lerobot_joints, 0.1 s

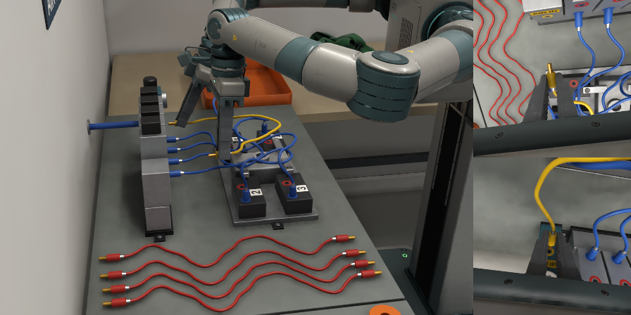R joints 90 15 -92 96 -115 83 -100, 693 15 942, 42 2 -91, -4 100 0, 13. L joints 97 50 -89 104 89 -98 -121, 612 321 1008, 7 11 -99, 9 -99 -10, 13. Torso joints 682. Base. Camera 702 1388 1583, -10 -87 -48, -99 11 0
{"right_j1.pos": 89.5, "right_j2.pos": 14.8, "right_j3.pos": -92.1, "right_j4.pos": 95.5, "right_j5.pos": -115.4, "right_j6.pos": 83.1, "right_j7.pos": -99.5, "right_grip.pos": 10, "left_j1.pos": 97.3, "left_j2.pos": 49.9, "left_j3.pos": -89.4, "left_j4.pos": 104.3, "left_j5.pos": 89.0, "left_j6.pos": -97.5, "left_j7.pos": -121.2, "left_grip.pos": 10, "t1.pos": 681.7, "forward.pos": 0.0, "left.pos": 0.0, "turn_left.pos": 0.0}

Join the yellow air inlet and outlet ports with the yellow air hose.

{"right_j1.pos": 89.6, "right_j2.pos": 14.8, "right_j3.pos": -92.0, "right_j4.pos": 95.5, "right_j5.pos": -115.3, "right_j6.pos": 83.1, "right_j7.pos": -99.5, "right_grip.pos": 0, "left_j1.pos": 92.9, "left_j2.pos": 48.9, "left_j3.pos": -91.0, "left_j4.pos": 100.4, "left_j5.pos": 84.2, "left_j6.pos": -92.8, "left_j7.pos": -126.8, "left_grip.pos": 0, "t1.pos": 681.3, "forward.pos": 0.0, "left.pos": -0.1, "turn_left.pos": 0.0}
